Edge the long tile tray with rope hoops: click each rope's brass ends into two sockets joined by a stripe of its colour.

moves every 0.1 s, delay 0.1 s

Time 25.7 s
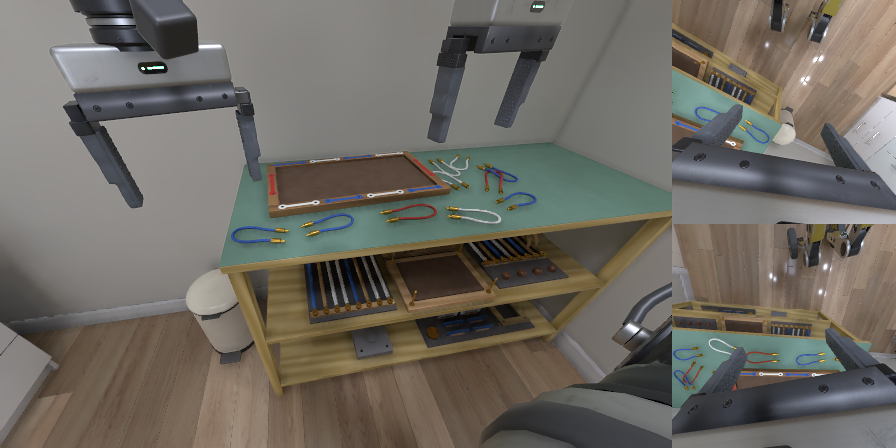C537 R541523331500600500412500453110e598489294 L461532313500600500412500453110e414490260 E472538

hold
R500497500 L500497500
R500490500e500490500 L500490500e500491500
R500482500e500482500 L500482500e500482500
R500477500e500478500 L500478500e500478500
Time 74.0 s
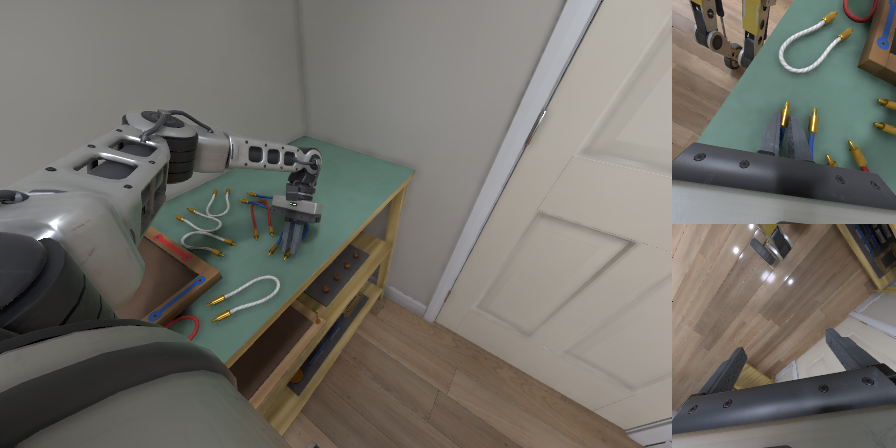C541 R595561242500600500465500594110e592477176 L470610355480581445406500533011e436536337 E535541

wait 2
L500497500
L500494500
L500488500
L500483500501500500500
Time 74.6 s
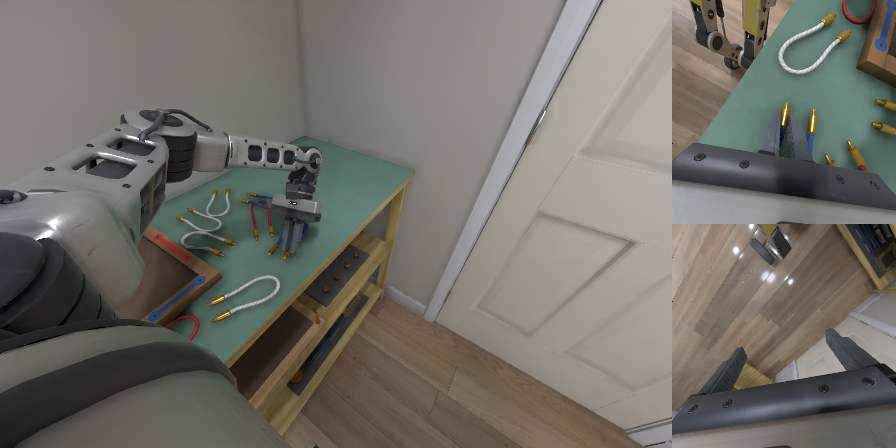C541 R595561242500600500465500594110e592477176 L470608355480581445406500533011e435535337 E535541

L500475500503499499500
L499469500504499499500
L499462500507498499500
L500456500509497499500e480478492
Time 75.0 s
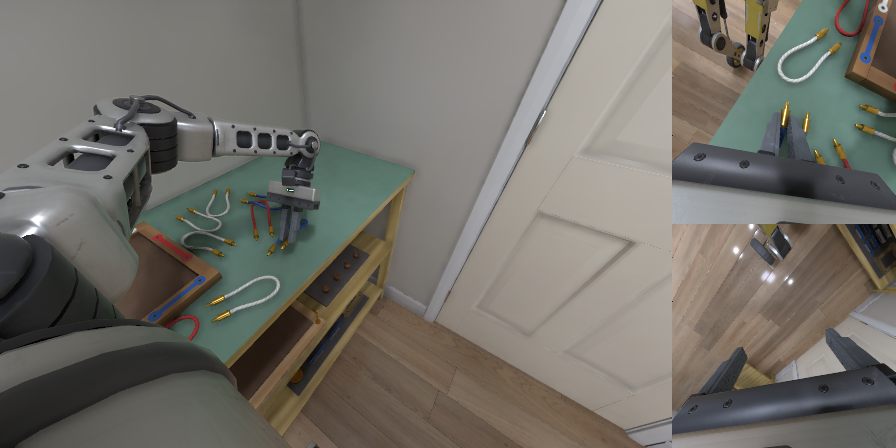C541 R595561242500600500465500594110e592477176 L470597355482584449405499532011e428529335 E535541

L500451500511496498500
L500450499512496498500
L500452500514495498500
L499455500514494498500
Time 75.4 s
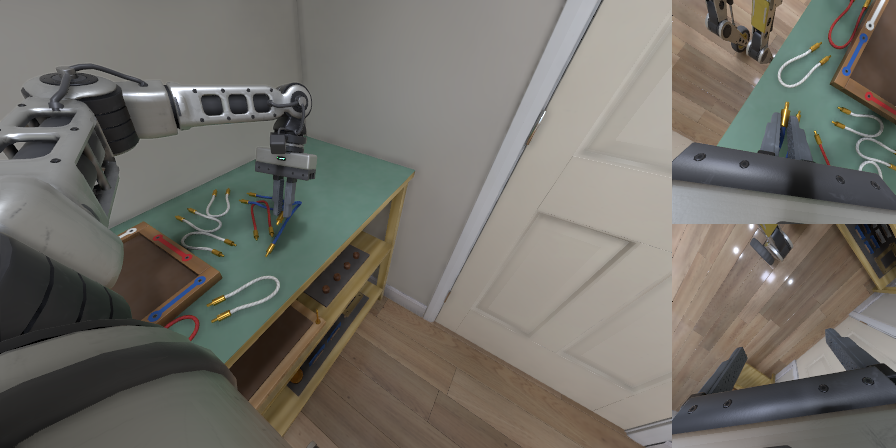C541 R595561242500600500465500594110e593477176 L470576355487592464403497526011e419521330 E535541

L498461500513492499500
L496467500512490500500
L495474501512489502500
L494481501511488502500
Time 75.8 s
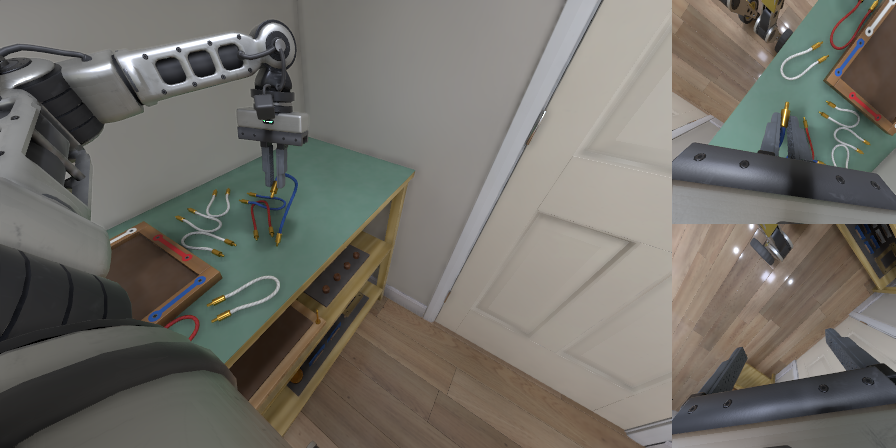C541 R595561242500600500465500594110e593477176 L468560355492598482401494512011e413519326 E535541

L493488501509486503500
L492493501508484504500
L492495501508483504500
L491496501509483503500
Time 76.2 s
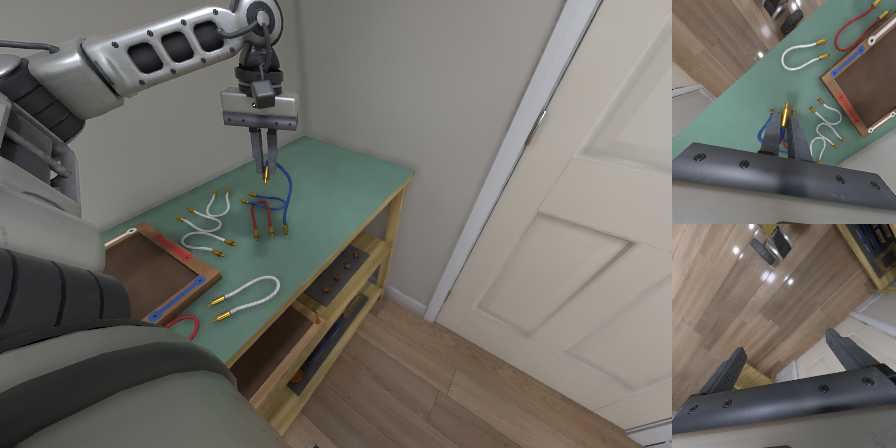C541 R595561242500600500465500594110e593477176 L465555355489599493401489489011e410519324 E535541

L491497501509484503500
L491497501509484502500
L491497502509483502500
L491497501509483502500
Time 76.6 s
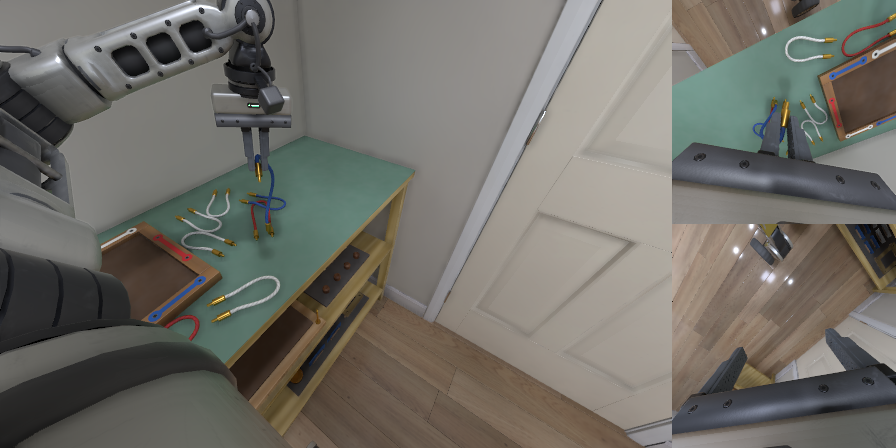C541 R595561242500600500465500594110e592477176 L461554355486599504408489463011e407520322 E535541

L491497501509484501500
L491497501509485500500
L492498501508486500500
L494498501507488501500
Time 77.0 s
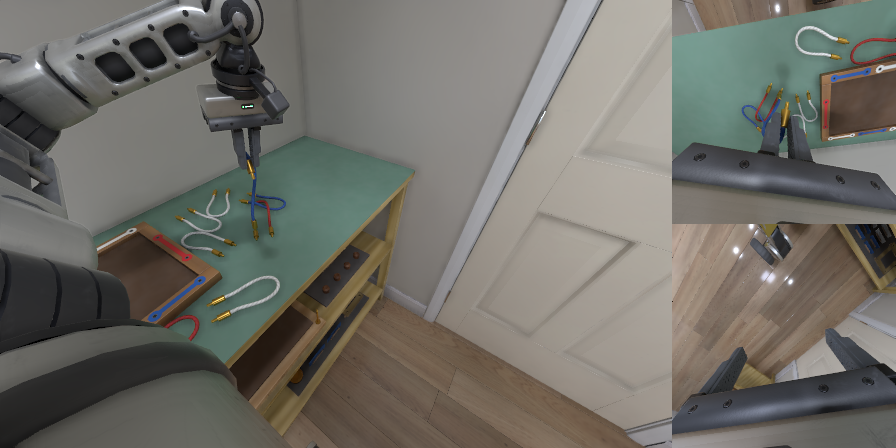C541 R595561242500600500465500594110e592477176 L458553356483598512418493444011e405521320 E535541

L495498501506490500500
L496498500505492500500
L497499500503495500500
L499499500502497500500
